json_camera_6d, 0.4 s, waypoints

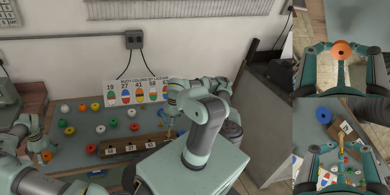R 127 137 981, -4 77 63, -88 27 -38, 22, tips 0 -20 146, 16 9 146, -16 9 146. L -492 290 897, -3 77 63, 72 -42 55, 47, tips 0 31 146, 27 -16 146, -28 -16 146. Base. Camera 890, 3 -77 -63
{"right": {"position": [0.127, 0.137, 0.981], "rotation": [0.470, 0.573, -0.672, -0.882, 0.274, -0.383], "gripper": 0.022, "thumb": [0.000, -0.020, 0.146], "index": [0.016, 0.009, 0.146], "middle": [-0.016, 0.009, 0.146]}, "left": {"position": [-0.492, 0.290, 0.897], "rotation": [-0.693, -0.471, 0.545, 0.720, -0.422, 0.551], "gripper": 0.047, "thumb": [0.000, 0.031, 0.146], "index": [0.027, -0.016, 0.146], "middle": [-0.028, -0.016, 0.146]}, "base": [0.000, 0.000, 0.000]}

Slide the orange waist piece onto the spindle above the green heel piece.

{"right": {"position": [0.148, 0.046, 0.950], "rotation": [0.462, 0.570, -0.679, -0.886, 0.272, -0.374], "gripper": 0.026, "thumb": [0.000, -0.021, 0.146], "index": [0.019, 0.010, 0.146], "middle": [-0.018, 0.011, 0.146]}, "left": {"position": [-0.450, 0.208, 0.845], "rotation": [-0.829, -0.373, 0.417, 0.558, -0.513, 0.652], "gripper": 0.033, "thumb": [0.000, 0.011, 0.138], "index": [0.002, -0.001, 0.133], "middle": [-0.002, -0.001, 0.133]}, "base": [0.000, -0.001, -0.001]}
